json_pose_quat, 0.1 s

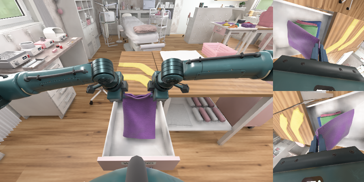R 496 -77 939, 49 13 -87, -87 1 -49, 5. L 493 65 936, 47 -16 -87, 88 1 47, 5. Base. Head 0 40. Camera 116 0 1280, 76 0 -65, 0 -100 0
{"right": {"position": [0.496, -0.077, 0.939], "rotation": [0.223, -0.692, 0.673, -0.134], "gripper": 0.005}, "left": {"position": [0.493, 0.065, 0.936], "rotation": [0.226, 0.694, 0.673, 0.116], "gripper": 0.005}, "base": [0.000, 0.000, 0.000], "head": [0.002, 0.700]}

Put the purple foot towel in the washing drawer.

{"right": {"position": [0.549, -0.080, 0.870], "rotation": [0.228, -0.692, 0.671, -0.138], "gripper": 0.000}, "left": {"position": [0.546, 0.066, 0.868], "rotation": [0.232, 0.694, 0.671, 0.121], "gripper": 0.000}}
